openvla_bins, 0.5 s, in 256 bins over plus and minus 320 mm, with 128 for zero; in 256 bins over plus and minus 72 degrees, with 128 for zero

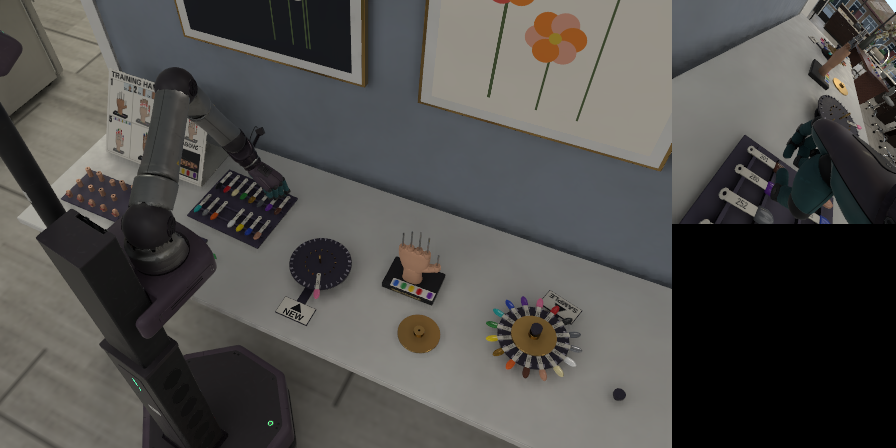R -194 -93 1938, 4 64 77, 88 34 -33, 6, tips 17 32 106, 18 62 108, 6 44 74, -10 41 66, -21 39 60. Base. Camera 1501, -4 -63 -78

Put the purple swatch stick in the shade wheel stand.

127 132 137 128 129 129 15 128 128 128 128 128 128 128 128 128 128 128 128 128 128 128 128 128 128
